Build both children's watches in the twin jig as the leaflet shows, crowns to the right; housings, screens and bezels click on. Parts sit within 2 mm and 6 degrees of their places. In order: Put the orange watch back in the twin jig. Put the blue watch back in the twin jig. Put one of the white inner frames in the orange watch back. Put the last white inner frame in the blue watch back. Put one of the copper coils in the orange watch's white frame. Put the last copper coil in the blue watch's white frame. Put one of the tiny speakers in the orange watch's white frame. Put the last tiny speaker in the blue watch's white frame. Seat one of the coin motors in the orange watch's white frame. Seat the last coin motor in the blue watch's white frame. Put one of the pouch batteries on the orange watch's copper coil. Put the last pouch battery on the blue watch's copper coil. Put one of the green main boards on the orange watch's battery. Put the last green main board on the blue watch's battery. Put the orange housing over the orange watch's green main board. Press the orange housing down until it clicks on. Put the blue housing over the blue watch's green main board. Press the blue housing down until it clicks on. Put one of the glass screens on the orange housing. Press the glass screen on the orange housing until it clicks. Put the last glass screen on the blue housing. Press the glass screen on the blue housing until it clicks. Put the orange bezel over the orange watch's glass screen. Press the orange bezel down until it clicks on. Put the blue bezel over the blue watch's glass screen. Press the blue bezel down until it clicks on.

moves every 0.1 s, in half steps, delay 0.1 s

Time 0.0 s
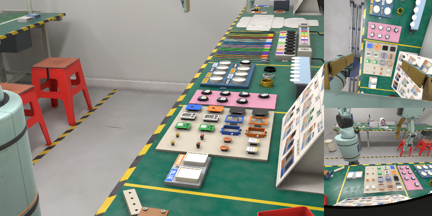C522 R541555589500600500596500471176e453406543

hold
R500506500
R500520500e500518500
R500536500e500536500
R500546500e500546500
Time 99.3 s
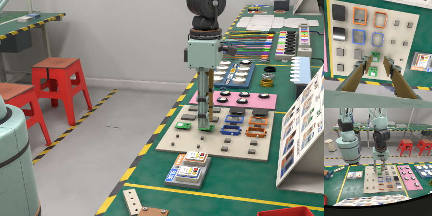C522 R529627556499600498471498404047e481436541

R502504505
hold
hold
hold
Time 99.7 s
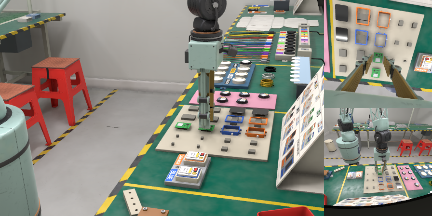C522 R529628558500600500471500404047e482436541

hold
R500508500
R500516500
R500518500
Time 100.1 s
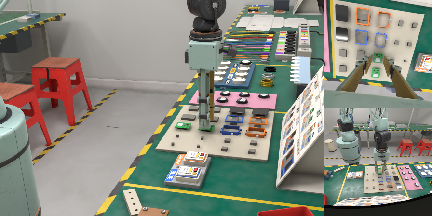C522 R529628558500600500471500404047e483437541

R500512500
R500508500
hold
hold
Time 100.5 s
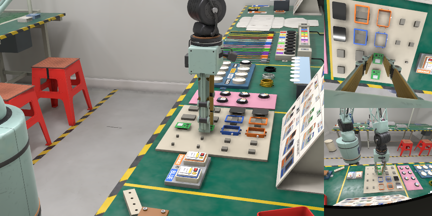C522 R529631558500600500471500404047e485439542

R500500500500500500489
hold
hold
R500500500500500500497
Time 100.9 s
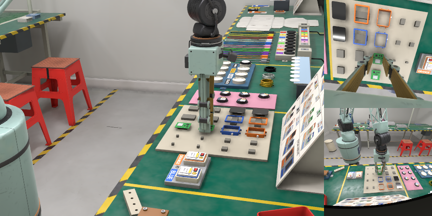C522 R529632558500600500471500404038e485439542

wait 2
R500490500
R499478497
R496464489
R495460478
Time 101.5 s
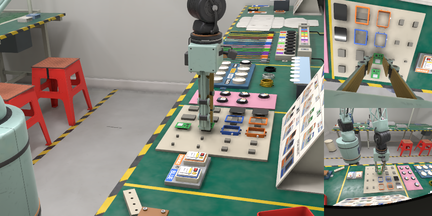C522 R529629557500600500471500404038e483437541

R490466457
R486478442
R482488424
R480496414
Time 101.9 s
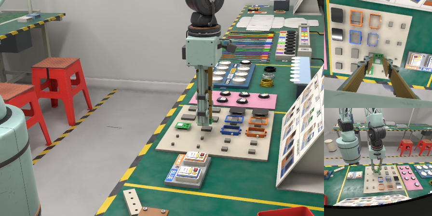C522 R527622548500600501471501404038e479431535

R477500406
R479500407
R476500408
R478502409
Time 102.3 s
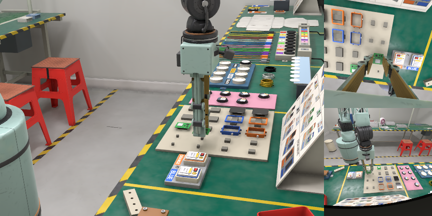C522 R522622529500600501471501404038e478428522

R481506417
R483510427
R487512445
R491512460
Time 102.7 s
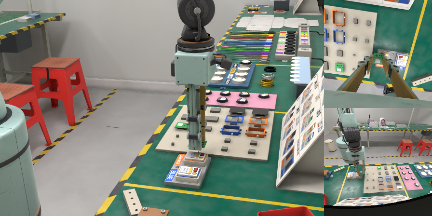C522 R518623512500600502471502404038e478428510

R494510477
R497506487
hold
R500502500
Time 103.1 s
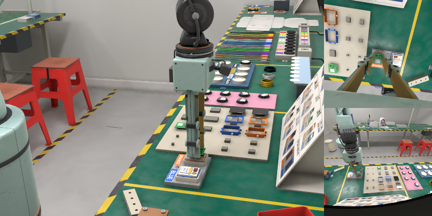C522 R517625507500600501471501404038e480429506

hold
hold
hold
hold
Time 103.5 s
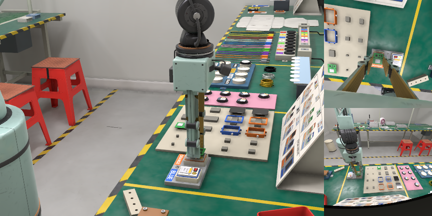C522 R517625508500600500471500404038e480429507

hold
R500506500
R500510500
R500510500
R500506500
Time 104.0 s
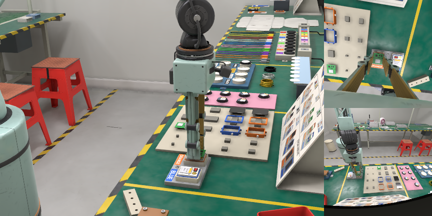C522 R517627508500600500471500404038e481430507

R500504500
R500504500500500500507
hold
hold
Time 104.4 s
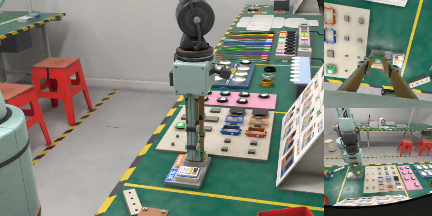C522 R517627508500600500471500404038e482430507

hold
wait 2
R500488500
R499478502
R497474510
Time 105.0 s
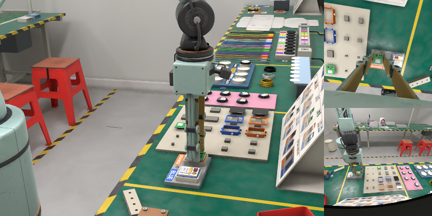C522 R517627508500600500471500404045e481430507

R499482524500500500503
R497486547
R493490568
R492496585
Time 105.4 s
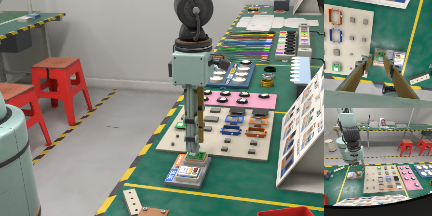C522 R517622513500600500471500404048e477427510

R491500596
R490502602
R489502604
R489506604
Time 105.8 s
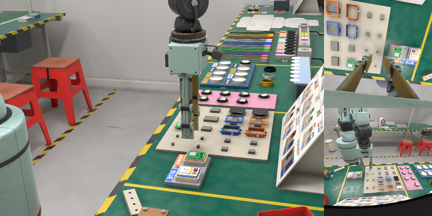C522 R515622532500600499471499404048e475427525

R488508601
R491516591
R492520581
R494522562
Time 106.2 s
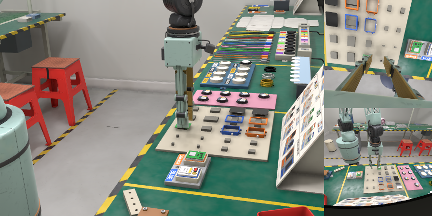C522 R513624552500600498471498404048e473429539

R496518545
R498512526
R499508515
hold
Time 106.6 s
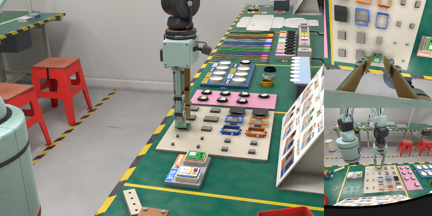C522 R512627563500600499471499404048e474432547

hold
hold
hold
hold
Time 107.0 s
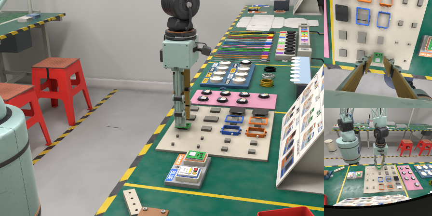C522 R512628563500600500471500404048e475432547

R500510500
R500518500
R500518500
R500512500
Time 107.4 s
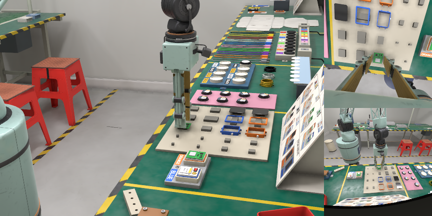C522 R512630563500600500471500404048e476434548

R500506500
hold
R500500500
R500500500500500500488
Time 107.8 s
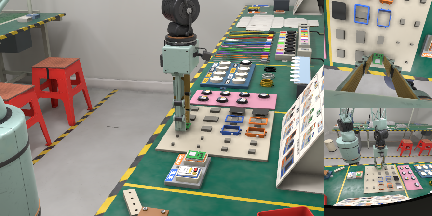C522 R512631563500600500471500404048e478435548

hold
R500500500
hold
hold
